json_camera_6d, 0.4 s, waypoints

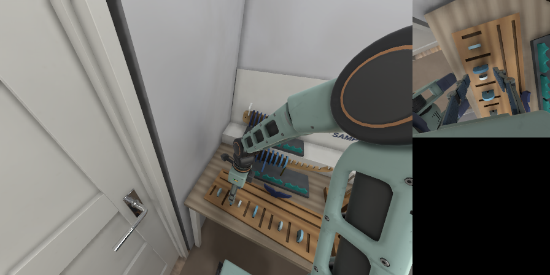R 131 244 643, 1 77 64, 52 -55 65, 67. Base. Camera 699, 0 -77 -64
{"arm": {"position": [0.131, 0.244, 0.643], "rotation": [-0.854, -0.331, 0.402, 0.520, -0.550, 0.653], "gripper": 0.067}, "base": [0.000, 0.000, 0.000]}

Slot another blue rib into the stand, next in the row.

{"arm": {"position": [0.128, 0.282, 0.677], "rotation": [-0.854, -0.339, 0.395, 0.520, -0.551, 0.653], "gripper": 0.067}, "base": [0.000, 0.000, 0.000]}
